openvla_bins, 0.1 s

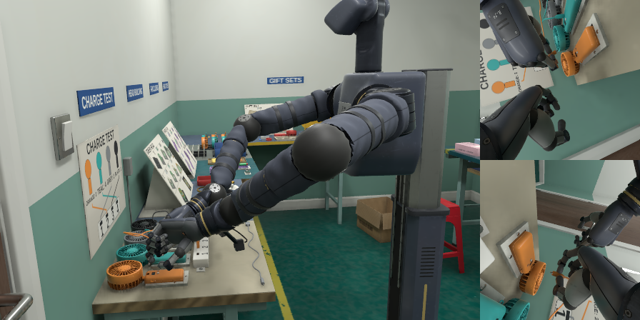R -229 226 1015, -87 49 1, 8 15 -99, 0, tips 17 37 107, 22 54 108, 6 45 63, -10 43 56, -22 42 51. L -195 235 867, -59 63 -50, 71 12 -69, 11, tips 18 -28 106, 18 -65 108, 7 -44 74, -10 -40 66, -21 -39 60. Base. Camera 521, -3 -98 -21

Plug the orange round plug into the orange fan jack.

128 128 128 128 128 128 0 128 128 128 128 128 128 128 128 128 128 128 128 128 128 128 128 128 128 128 128 128 29 128 128 128 128 128 128 128 128 128 128 128 128 128 128 128 128 128 128
